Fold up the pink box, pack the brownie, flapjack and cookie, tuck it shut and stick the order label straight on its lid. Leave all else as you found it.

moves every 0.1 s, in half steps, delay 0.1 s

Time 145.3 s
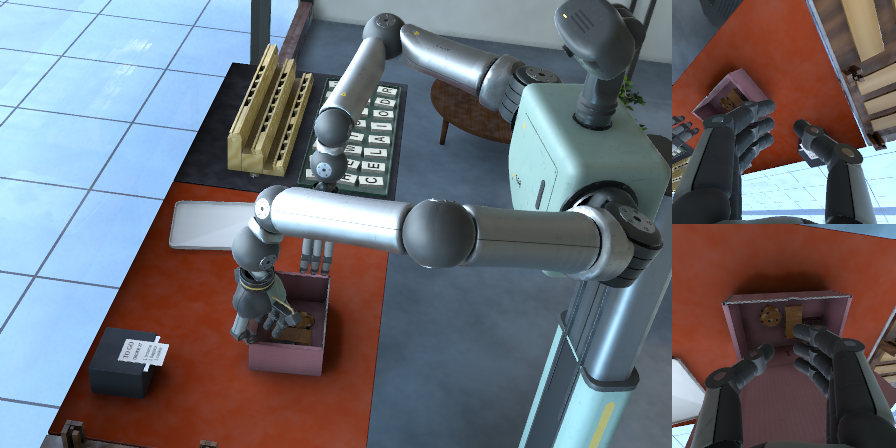C537 R511790601495598480512481403021t500480645i523519646m500519647r477519647e548690678 L485771527504598519422515439022t500520645i523481647m500481647r477481647e548673482

R501460589505438509500e547468548 L485498538497554512500e485502555
R501460591505438509500 L485498538497554512500e485508555
R500462587507438507500 L487500539497552512500
R486464569507438507500 L487502539499550512500
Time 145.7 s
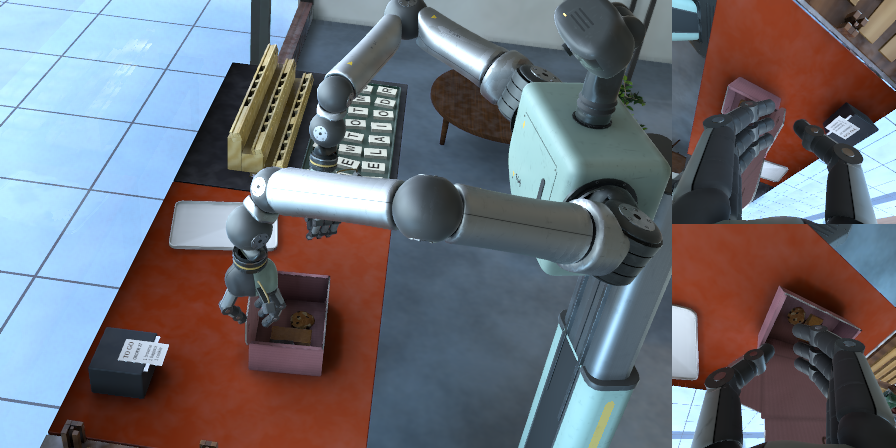C537 R511781621497598481555486418021t500480645i523519646m500519647r477519647e559684689 L481771536503599516403507475022t500520645i523481647m500481647r477481647e546673493

R468468548505438509500 L489506541499544510500e488516545
R445476522505438509500 L493528554499532508500
R430480499507438509500 L498548562500518504500
R423482489507438509500 L501536542500508502500
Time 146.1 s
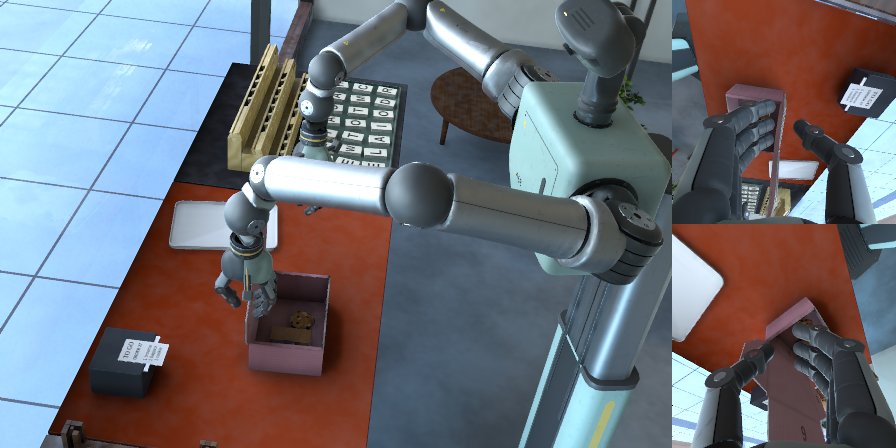C537 R502776630499599483587493452021t500480645i523519646m500519647r477519647e556680685 L479775547501599514400500503022t500520645i523481647m500481647r477481647e543678503

R425486489505442509500e451478438
R441506489503452508500e456496444 L504496498
R457524487503464508500e461522457
R481524492502480504500e475524475
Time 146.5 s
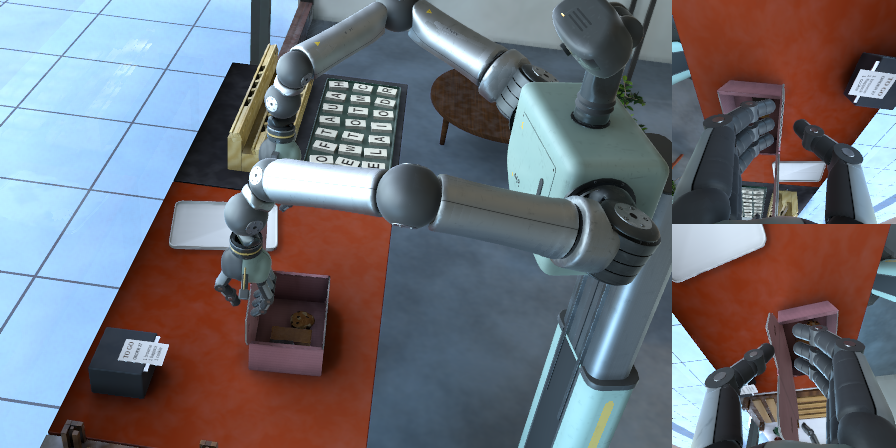C537 R486776628500599486599499489021t500480645i523519646m500519647r477519647e547679674 L478779551501599514400500505022t500520645i523481647m500481647r477481647e543679504

R496510498e488510486
R502500500e495508495
hold
hold
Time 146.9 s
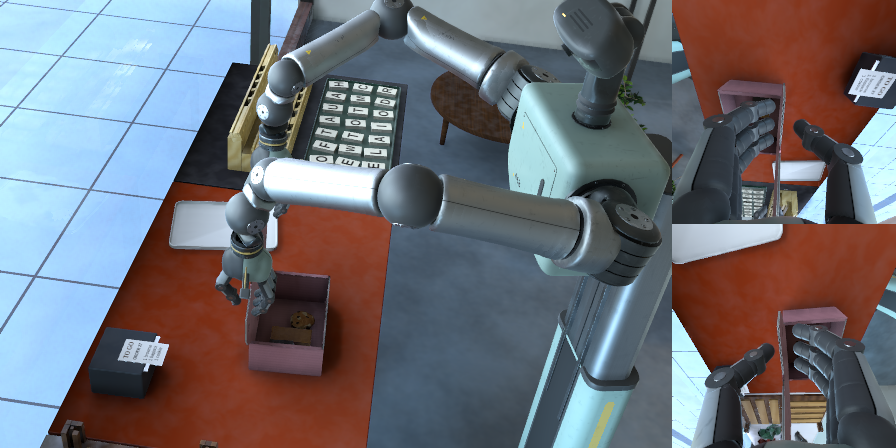C537 R484778627499599486600500494021t500480645i523519646m500519647r477519647e546681674 L479778551501599514400500505022t500520645i523481647m500481647r477481647e543679504

hold
hold
R502498496 L505498495
R505496495 L505498493
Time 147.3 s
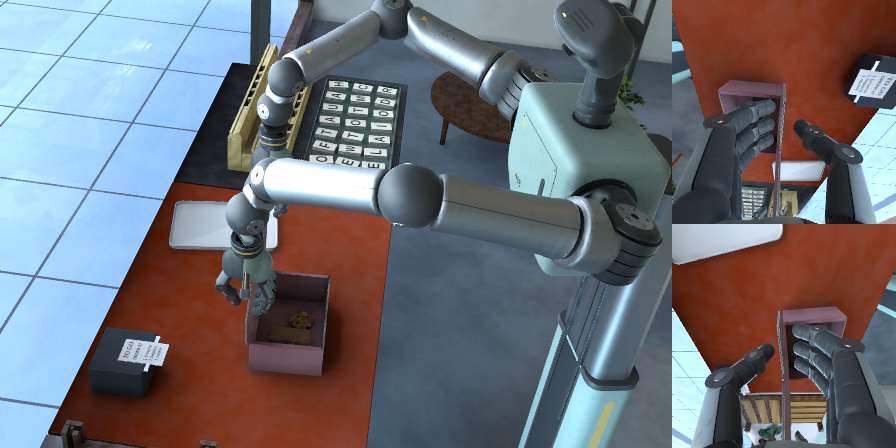C537 R484778627499599486600500494021t500480645i523519646m500519647r477519647e546681674 L479779551501599514400500505022t500520645i523481647m500481647r477481647e543679504

R505496495
hold
L502498498
hold
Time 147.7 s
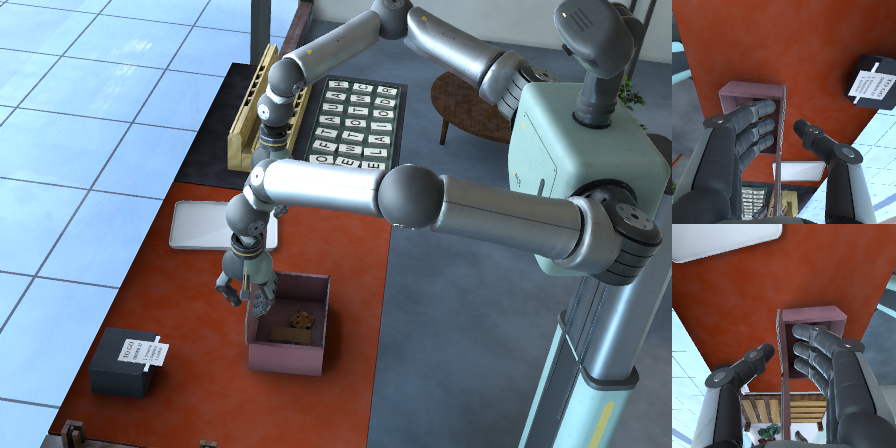C537 R485778626499599486600500494021t500480645i523519646m500519647r477519647e546681674 L479778550501599514400500505022t500520645i523481647m500481647r477481647e543679504

R500508496500498500500t500502500i500498500m500498500r500498500 L504508500500502500500t500498500i500502500m500503500r500503500
R495536493500494496500i500499500m500499500r500499500 L503536504498504496500i500501500m500501500r500501500
R491554491501490492500t500506498i500497499m500497499r500497499 L503556508499504494500t500494498i500503499m500503499r500503499e489560541
R493550491t500501500i500499500m500498500r500498500 L501550508500504496500t500499500i500502500m500502500r500502500
